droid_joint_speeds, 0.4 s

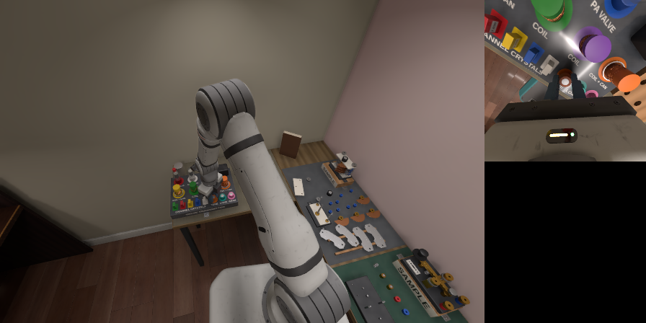R joints -26 45 111 0 24 -26, 502 219 775, 0 0 -100, 79 -61 0, 23. Torso joints 496. Base. Camera 3 141 1528, 68 -8 -73, -11 -99 0

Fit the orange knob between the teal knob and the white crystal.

[0.00, 0.05, -0.01, 0.00, -0.04, 0.00, 1.00, 0.000, 0.000, 0.000, 0.000]
